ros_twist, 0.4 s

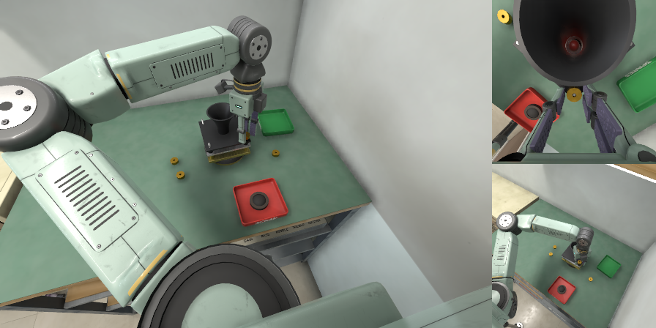R 643 -132 118, 2 2 -100, 74 -67 0, 31. Base. Head -15 52. Camera 228 -20 520, 60 -16 -79, -26 -96 0

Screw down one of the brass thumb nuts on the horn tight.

twist: {linear: {x: 0.000, y: 0.000, z: 0.000}, angular: {x: -0.04, y: 0.03, z: 1.33}}
gripper: {position: 0.015}
cmd_vel: {linear: {x: 0.000, y: 0.000}, angular: {z: 0.000}}
head: {pan: 0.00, tilt: 0.00}
